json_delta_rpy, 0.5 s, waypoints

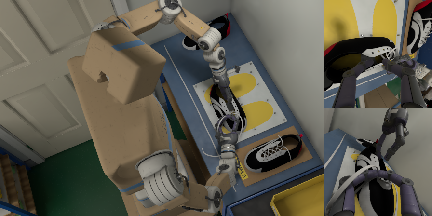R 383 22 63, 41 91 -5, 79 -33 52, 0, tips 0 -7 131, 0 4 131. L 411 79 89, 4 -49 -87, 3 -87 49, 20, tips 0 18 146, 0 -18 146. Base. Camera 51 -580 1660, 5 43 -90, 92 -37 -12

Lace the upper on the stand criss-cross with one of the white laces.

{"right": {"position": {"x": 0.2, "y": 0.1, "z": 0.0}, "rotation": {"roll": 0.1, "pitch": -0.1, "yaw": 0.0}, "thumb": {"thumb_x": 0.0, "thumb_y": 5.4, "thumb_z": -3.7}, "index": {"index_x": 0.0, "index_y": -9.6, "index_z": -5.6}}, "left": {"position": {"x": -0.4, "y": -7.3, "z": -36.2}, "rotation": {"roll": -4.2, "pitch": -1.6, "yaw": -1.7}, "index": {"index_x": 0.0, "index_y": -0.4, "index_z": 0.5}}, "base": {"forward": 0.1, "left": 0.0, "turn_left": 0.0}}
